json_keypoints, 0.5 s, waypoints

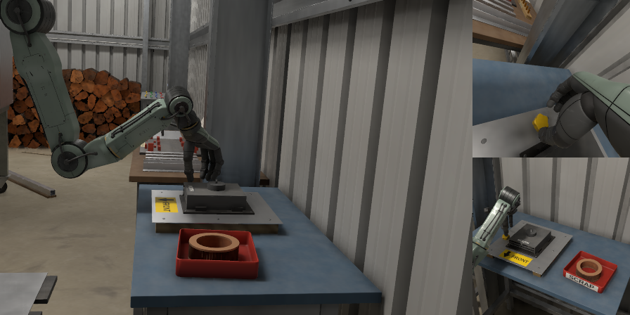R 564 31 58, 0 -1 -100, 72 69 -1, 46, tips 19 24 149, 27 88 151, 5 89 150, -16 90 146. Base. Camera 403 -1464 401, 18 97 -18, 98 -17 7
{"arm": {"points": [564.2, 32.3, 178.3, 540.0, 8.7, 58.6, 587.5, 53.9, 58.0], "thumb": [19.1, 24.1, 148.9], "index": [27.2, 88.5, 150.6], "middle": [5.4, 89.1, 150.2], "ring": [-16.2, 89.5, 145.6]}, "base": [0.0, 0.0, 0.000]}

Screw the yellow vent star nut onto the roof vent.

{"arm": {"points": [563.7, 31.7, 164.8, 539.5, 8.1, 45.0, 587.3, 53.8, 44.5], "thumb": [19.1, 23.3, 149.0], "middle": [5.4, 89.1, 150.3], "ring": [-16.1, 88.9, 145.6]}, "base": [-0.2, 0.0, 0.000]}
